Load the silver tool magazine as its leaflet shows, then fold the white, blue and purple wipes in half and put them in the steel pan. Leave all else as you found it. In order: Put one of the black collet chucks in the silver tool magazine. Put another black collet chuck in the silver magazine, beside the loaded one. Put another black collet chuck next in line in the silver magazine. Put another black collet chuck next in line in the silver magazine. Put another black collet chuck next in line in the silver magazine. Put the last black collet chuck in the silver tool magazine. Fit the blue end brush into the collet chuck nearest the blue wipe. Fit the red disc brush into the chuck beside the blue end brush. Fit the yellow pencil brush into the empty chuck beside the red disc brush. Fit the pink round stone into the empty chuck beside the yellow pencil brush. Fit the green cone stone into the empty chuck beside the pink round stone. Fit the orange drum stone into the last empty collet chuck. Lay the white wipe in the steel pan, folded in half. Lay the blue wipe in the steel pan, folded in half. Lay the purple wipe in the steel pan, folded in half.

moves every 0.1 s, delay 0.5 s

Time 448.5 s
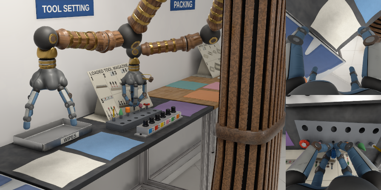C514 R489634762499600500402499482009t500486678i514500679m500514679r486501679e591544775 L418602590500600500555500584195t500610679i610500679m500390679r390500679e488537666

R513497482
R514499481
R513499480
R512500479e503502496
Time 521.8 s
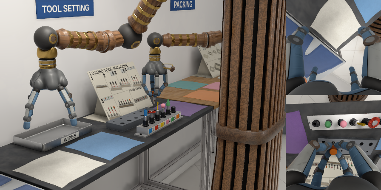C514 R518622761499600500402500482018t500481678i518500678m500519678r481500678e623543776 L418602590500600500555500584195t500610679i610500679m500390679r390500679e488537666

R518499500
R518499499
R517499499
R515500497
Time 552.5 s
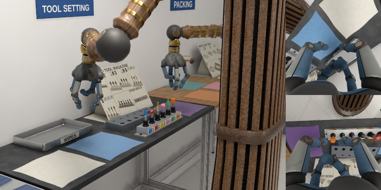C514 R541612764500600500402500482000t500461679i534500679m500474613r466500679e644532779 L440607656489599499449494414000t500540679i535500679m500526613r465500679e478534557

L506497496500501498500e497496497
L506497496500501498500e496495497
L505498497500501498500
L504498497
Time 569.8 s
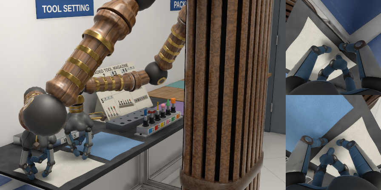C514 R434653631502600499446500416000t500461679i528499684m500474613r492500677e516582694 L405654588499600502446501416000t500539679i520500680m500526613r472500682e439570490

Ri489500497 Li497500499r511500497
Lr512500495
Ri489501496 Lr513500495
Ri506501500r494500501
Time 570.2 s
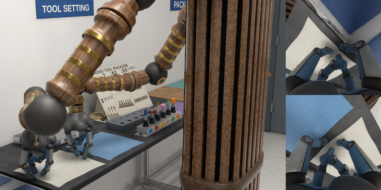C514 R434653631502600499446500416000t500461679i528500685m500474613r492500677e516582694 L405654588498600502446501416000t500539679i511500678m500526613r474500684e439570490

hold
Lr512501496
Ri506500500r494500501
Ri506500500r494500501 Lr512500495
Ri506500500r494500501 Lr513500495
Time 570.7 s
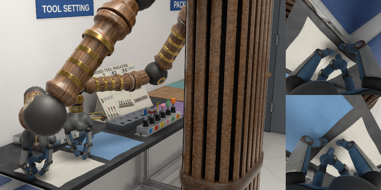C514 R434653631502600499446500416000t500461679i527499685m500474613r492500678e516582694 L404654588498600502446501416000t500539679i508500677m500526613r476499683e439570490

Ri506500499r494500500
Rr494500500 Lr509500496
Ri503500499r494500500
Ri500500498r494500500
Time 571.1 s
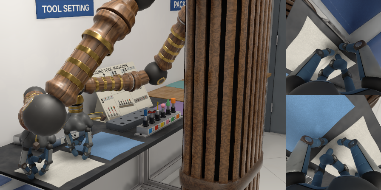C514 R434654631502600499446500416000t500461679i532500683m500474613r485500679e516582694 L404654589498600502446501416000t500539679i508500677m500526613r478500683e439570490

Ri500500499r494500500
Rr494500500
Rr494500500
Rr493500500 Li507500501r493501501
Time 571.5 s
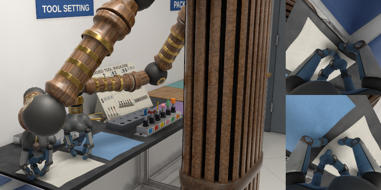C514 R434654631501600500446500416000t500461679i535500680m500474613r478500679e516582694 L405654588499600501446501416000t500539679i508500677m500526613r487499680e439570490

Rr494500500
Li507500501
Li507500500r493500500
Rr499500501 Lt500499500i507500500r493500500
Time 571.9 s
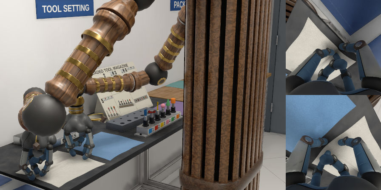C514 R434655631501600500446500416000t500460679i534500679m500474613r472500678e517582694 L405655588500600501446501416000t500539679i508500678m500526613r488499679e439570490

Lt500498499i507500500r493500500
Lt500498499i507500500r493500500
Lt500497499i507500500r493500500
Lt500498499i507500500r493500500
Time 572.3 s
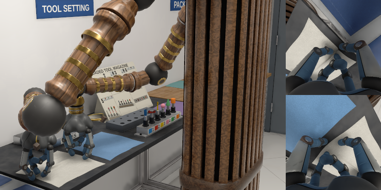C514 R434655631500600500446500416000t500460679i534500679m500474613r466500678e517582694 L405655588500600501446501416000t500539679i514500678m500526613r484500679e439570490

Lt500501500i508500500r492500500
Lt500503501i509500501r491500501
Lt500503502i508500502
Lt500503502
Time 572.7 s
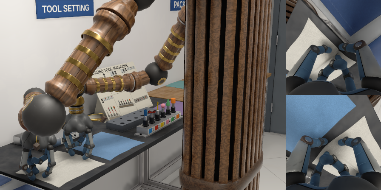C514 R434655631500600500446500416000t500460679i534500679m500474613r466500678e517582694 L405655588500600500446500416000t500538678i522500677m500526613r477500678e439570490

hold
Lt500503501
Lt500503501
hold
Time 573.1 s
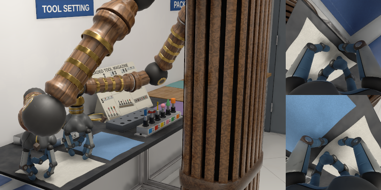C514 R434655631500600500446500416000t500460679i534500679m500474613r466500679e517582694 L405655588500600501446501416000t500538678i530500677m500526613r469500678e439570490

L501499500t500503500
R501500500
L501499500t500501499
Lt500499500
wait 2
Ri494500501r506501501
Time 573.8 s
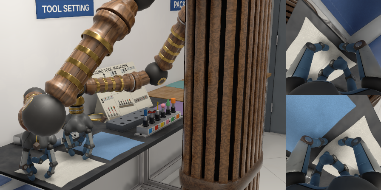C514 R434655631500600500446500416000t500460679i534500679m500474613r466500679e517582694 L405655588500600500446500416000t500541679i533500678m500526613r466500678e439570490

hold
hold
Ri492500499r506500499
hold
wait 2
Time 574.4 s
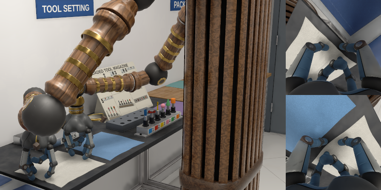C514 R434654631500600500446500416000t500460679i534500680m500474613r467500680e517582694 L405655588500600501446501416000t500540679i534500679m500526613r466500678e439570490

Rr501500500
hold
hold
Li493500500r507500500
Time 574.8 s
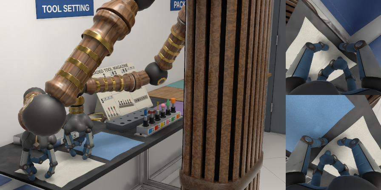C514 R434654631501600500446500416000t500460679i531499681m500474613r474500679e516582694 L405655588500600501446501416000t500540679i534500679m500526613r466500678e439570490

hold
Li493500500r507500500
Li495500500r505500500
Lr504500500
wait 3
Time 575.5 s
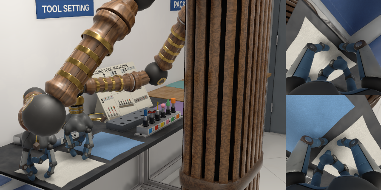C514 R434654631501600500446500416000t500460679i530499681m500474613r475500679e516582694 L405655588500600501446501416000t500540679i528500679m500526613r471500679e439570490

hold
hold
R500501502
hold
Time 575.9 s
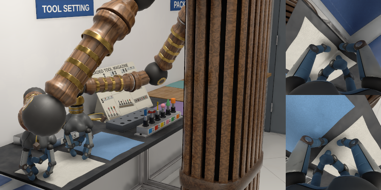C514 R434654631501600500446500416000t500460679i530499681m500474613r475500679e516582694 L405655588500600501446501416000t500540679i525500679m500526613r475500679e439570490

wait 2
Ri494500500r506500500
hold
Rr506500500
Ri493500499r504500500
Ri492501498
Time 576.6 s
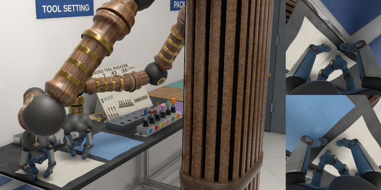C514 R434654631501600500446500416000t500460679i528500680m500474613r475500679e516582694 L405655588500600501446501416000t500540679i525500679m500526613r475500679e439570490

Ri491501498
hold
Ri493500498
hold
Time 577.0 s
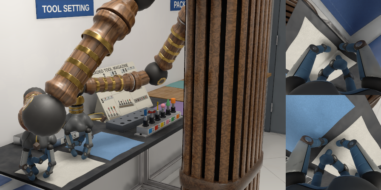C514 R434654631501600500446500416000t500460679i526499681m500474613r481500679e516582694 L405655588500600501446501416000t500540679i525500679m500526613r475500679e439570490

hold
hold
hold
Li493500500r507500500
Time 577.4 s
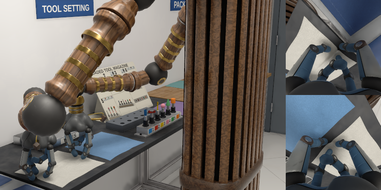C514 R434654631501600500446500416000t500460679i523500681m500474613r483500679e516582694 L405655588500600501446501416000t500540679i525500679m500526613r475500679e439570490

hold
hold
Lr505500499
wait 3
Li499500500
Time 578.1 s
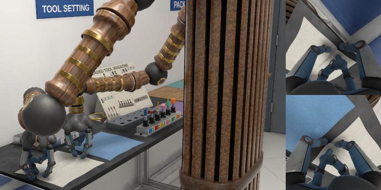C514 R434654631501600500446500416000t500461679i521500681m500474613r483500679e516582694 L405654588500600501446501416000t500540679i521500680m500526613r478500680e439570490

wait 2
R500500501 L501498500
R500498501 L501496500
R501497501 L501496500
R502496500 L501496501
R502497500
L502498500
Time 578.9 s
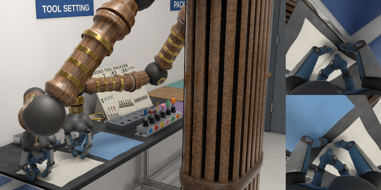C514 R434654631501600500446500416000t500461679i521500681m500474613r483500679e516582694 L405655588500600501446501416000t500540679i518500679m500526613r482500679e439570490

hold
hold
Li507500500
hold
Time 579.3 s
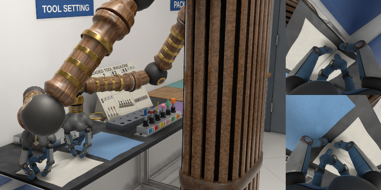C514 R434653631500600500446500416000t500461679i518500680m500474613r483500679e516582694 L405653588500600501446501416000t500540679i517500679m500526613r483500679e438569490

Li507500500
Li507500500
Li507500500
Li507500499
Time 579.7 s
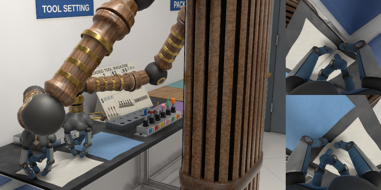C514 R434653631500600500446500416000t500461679i518500679m500474613r483500679e516582694 L405653588500600501446501416000t500540679i518500679m500526613r483500679e439569490

Li507500499
Li507500499
Li509500500
Li509500501
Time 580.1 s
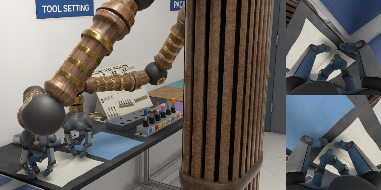C514 R434653631500600500446500416000t500461679i518500679m500474613r483500679e516582694 L405653588500600501446501416000t500540679i526500679m500526613r483500679e439569490

hold
hold
Rr494500500
hold
